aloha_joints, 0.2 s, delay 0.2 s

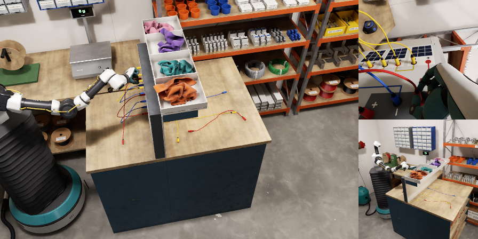R joints 56 43 61 62 -63 -80, 659 -566 317, 66 -33 -68, 64 73 26, 2, tips 19 35 107, 19 58 108, 6 46 62, -10 43 56, -22 42 51. Torso joints 408. Base. Camera -464 -1761 1691, 53 42 -73, 60 -80 -3
[0.981, 0.758, 1.065, 1.083, -1.103, -1.404, 0.02, 0.019, 0.035, 0.107, 0.019, 0.058, 0.108, 0.006, 0.046, 0.062, -0.010, 0.043, 0.056, -0.022, 0.042, 0.051, 0.408, 0.000, 0.000, 0.000]

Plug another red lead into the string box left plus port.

[1.000, 0.751, 1.033, 1.078, -1.092, -1.420, 0.00, 0.022, 0.060, 0.088, 0.024, 0.035, 0.090, 0.006, 0.046, 0.062, -0.010, 0.043, 0.056, -0.021, 0.042, 0.051, 0.408, 0.000, 0.000, 0.000]
